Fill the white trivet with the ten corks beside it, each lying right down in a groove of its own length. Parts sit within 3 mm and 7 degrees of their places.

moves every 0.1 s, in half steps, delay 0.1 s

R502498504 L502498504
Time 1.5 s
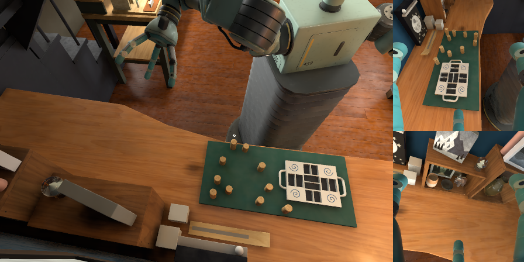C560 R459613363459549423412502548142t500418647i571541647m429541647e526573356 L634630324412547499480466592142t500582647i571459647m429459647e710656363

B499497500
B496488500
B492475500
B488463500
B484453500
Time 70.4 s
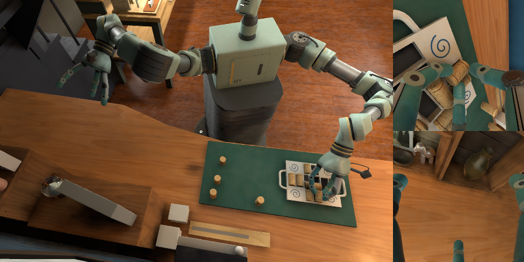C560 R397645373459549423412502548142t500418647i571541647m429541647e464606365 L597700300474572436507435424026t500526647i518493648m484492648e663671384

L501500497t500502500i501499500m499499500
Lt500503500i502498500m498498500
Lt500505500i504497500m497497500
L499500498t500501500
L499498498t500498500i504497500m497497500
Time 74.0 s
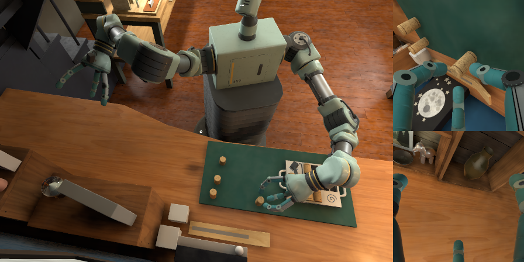C560 R397646373459549423412502548142t500418647i571541647m429541647e464606366 L549697295426566485564576513037t500526647i523487647m477487647e624684361

L499512503
hold
hold
hold
hold
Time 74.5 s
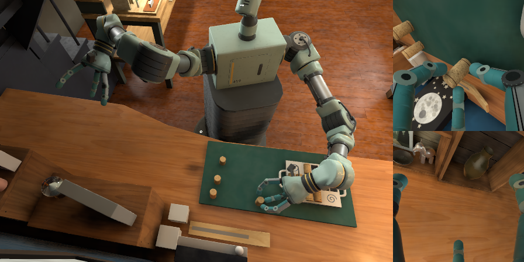C560 R397646373459549423412502548142t500418647i571541647m429541647e464606366 L548701294426566485564576513037t500526647i523487647m477487647e624687361

Li496502501m504502501
hold
hold
Li496502500m505503500
Li495503500m505503499
Lm506504499
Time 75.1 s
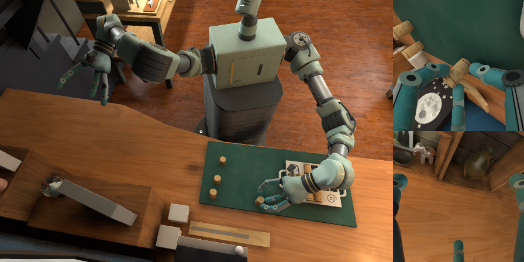C560 R397646373459549423412502548142t500418647i571541647m429541647e464606366 L548701294426566485564576513030t500526647i519489648m482489648e624687361

Li495503499m507504498
Li493503498m507504497
Li492504497m509504496
Li491503496m509503496
Li491502496m510502496
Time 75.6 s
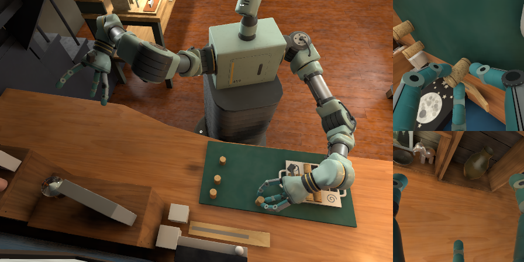C560 R397646373459549423412502548142t500418647i571541647m429541647e464606366 L548700294426565485564576513027t500526647i518491648m483492648e624687361

Li490501496m510501496
hold
hold
L504486503495502498500
L509470504488504495500e501488497
